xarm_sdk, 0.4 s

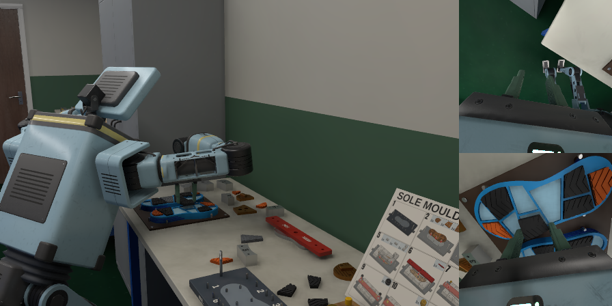R 365 -229 52, 0 1 -100, -77 64 1, 52. L 362 250 124, 0 0 -100, -28 -96 0, 44. Base. Camera -918 -1251 584, 82 53 -21, 54 -84 -1
right.set_servo_cartesian([365.4, -228.7, 51.7, 179.7, 0.2, -129.4])
right.set_gripper_position(403)
left.set_servo_cartesian([362.0, 250.4, 124.3, 179.8, -0.3, -16.3])
left.set_gripper_position(337)
base.move(0.0, 0.0, 0.0)

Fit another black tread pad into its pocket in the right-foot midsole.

right.set_servo_cartesian([364.2, -229.6, 43.2, 179.7, 0.2, -129.5])
right.set_gripper_position(367)
left.set_servo_cartesian([362.0, 250.1, 124.2, 179.8, -0.3, -16.3])
